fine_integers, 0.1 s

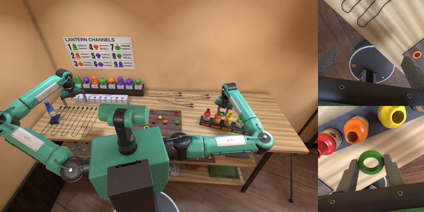R 351 -663 176, -1 1 -100, -70 -72 0, 43. L 557 308 303, 0 0 -100, 29 -96 0, 110. Base. Camera -415 -48 1010, 74 -15 -65, -22 -97 -2
35072,-66307,17569,-29025,11791,168,4266,55749,30806,30307,31026,4678,-15,11000,0,0,0

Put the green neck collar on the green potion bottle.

33664,-72508,18237,-28766,12573,28,3279,55754,30796,30303,31023,4678,-20,11000,-8,-1,0
